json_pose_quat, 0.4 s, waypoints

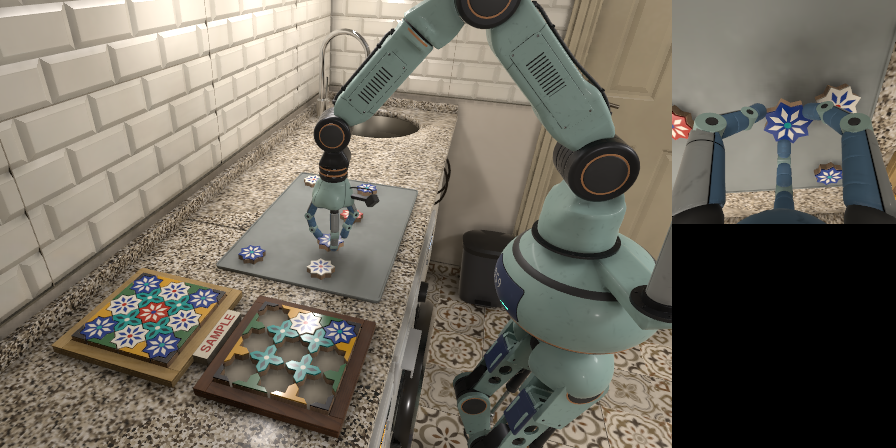R 481 -64 51, -1 -1 -100, 82 57 -1, 48, tips 0 -31 147, 28 16 146, -28 16 146. Base. Camera 485 795 596, -1 -86 -51, -100 0 3
{"arm": {"position": [0.481, -0.064, 0.051], "rotation": [0.001, -0.462, -0.887, 0.005], "gripper": 0.048, "thumb": [0.000, -0.031, 0.147], "index": [0.028, 0.016, 0.146], "middle": [-0.028, 0.016, 0.146]}, "base": [0.000, 0.000, 0.000]}

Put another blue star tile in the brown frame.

{"arm": {"position": [0.546, 0.084, 0.069], "rotation": [0.000, -0.494, -0.869, 0.004], "gripper": 0.033, "thumb": [0.000, -0.023, 0.144], "index": [0.018, 0.011, 0.143], "middle": [-0.017, 0.010, 0.143]}}
